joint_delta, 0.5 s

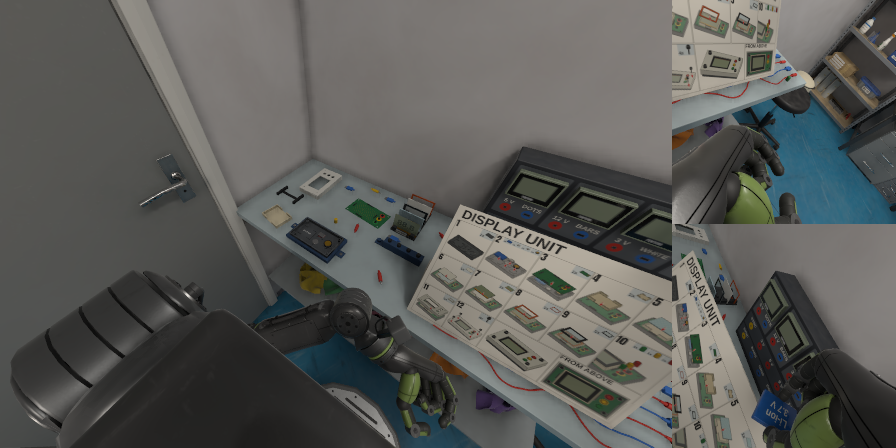R joints 91 65 -62 86 96 -83 -12, 515 -356 349, 0 0 -100, 82 57 0, 18, tips 16 24 125, 15 68 125, 6 45 64, -10 42 58, -22 41 52. L joints 1 19 -41 132 58 -73 47, 174 -87 116, -68 -61 -40, -72 63 27, 10, tips 17 -29 106, 18 -65 108, 6 -43 74, -10 -40 66, -21 -39 60. Torso joints 432. Base. Head 33 47. Camera 88 41 600, 57 37 -73, 55 -84 0

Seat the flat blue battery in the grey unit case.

R519484475540470522598484t501508498i501493499m500500500r500500500l501499501 L501500499501499500502501t500500500i500500500m500500500r500500500l500500500
